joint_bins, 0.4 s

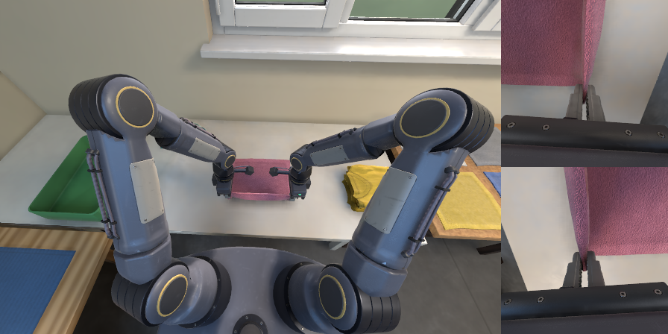R joints -3 41 7 115 -39 40 -47, 387 -143 45, -9 0 -100, 100 1 -9, 8. L joints -16 43 -3 114 -28 37 -51, 384 110 47, -9 0 -100, -100 -1 9, 5. Torso joints 525. Base. Head 3 55. Camera 45 4 728, 57 3 -82, 5 -100 0

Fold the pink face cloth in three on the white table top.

137 142 139 91 151 174 103 13 144 140 141 92 147 175 104 0 128 128 128 128 128 128
